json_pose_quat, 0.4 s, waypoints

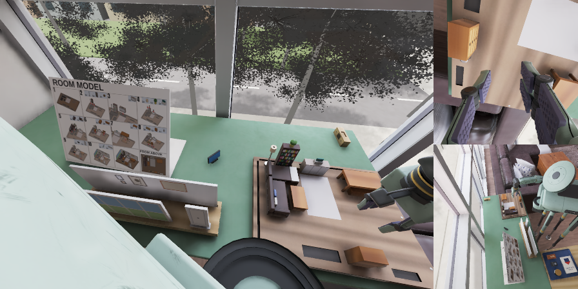R 542 -194 122, 9 -10 -99, 76 65 0, 41. Base. Head 34 48. Camera 221 44 515, 55 37 -74, 56 -83 0
{"arm": {"position": [0.542, -0.194, 0.122], "rotation": [0.061, 0.420, 0.905, -0.028], "gripper": 0.041}, "base": [0.000, 0.000, 0.000], "head": [0.594, 0.838]}

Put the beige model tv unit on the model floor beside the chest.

{"arm": {"position": [0.695, -0.166, 0.114], "rotation": [0.071, 0.171, 0.983, -0.012]}, "head": [0.591, 0.837]}
